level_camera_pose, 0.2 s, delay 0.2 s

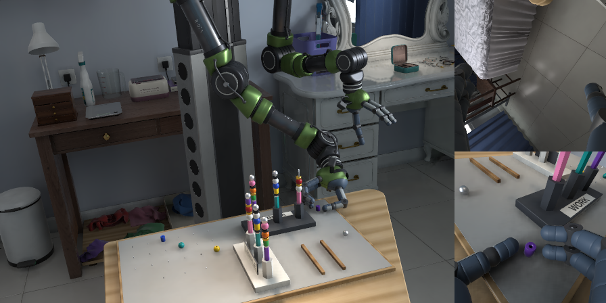R 191 645 1163, -51 38 -77, -86 -25 45, 23, tips 0 -21 129, 12 19 131, -12 20 130. L 421 534 1430, 38 76 -53, -40 65 64, 126, tips 0 75 145, 12 -74 147, -12 -74 147. Base. Camera 670, -3 37 93, 100 9 0
R548661541449538423414475545023t500500500i500500500m500500500 L605633608538576447460565564126t500500500i500500500m500500500 B500500500

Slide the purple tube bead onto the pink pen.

R549652543447551432416482552024t500499500 L605633607538576447460565564126
